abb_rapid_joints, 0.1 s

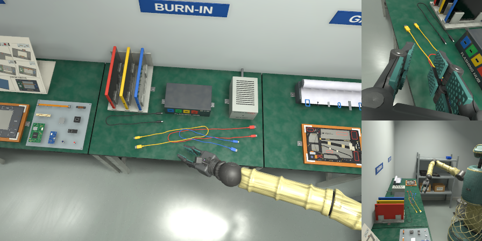R joints 143 70 27 127 62 20 40, 709 -297 148, 69 45 -57, 55 -84 -1, 34. Torso joints 553. Base. Camera 468 -171 1306, 31 -13 -94, -39 -92 0
MoveAbsJ [142.9,70.4,26.5,126.9,61.5,19.5,40.4], vmax, fine, tool0;
g_MoveTo 34.3;
Set_torso [552.8];
Set_base [0.0,0.0,0.0];

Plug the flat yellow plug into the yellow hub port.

MoveAbsJ [138.9,66.1,27.7,125.1,61.7,12.5,39.4], vmax, fine, tool0;
Set_base [-0.2,0.0,0.0];
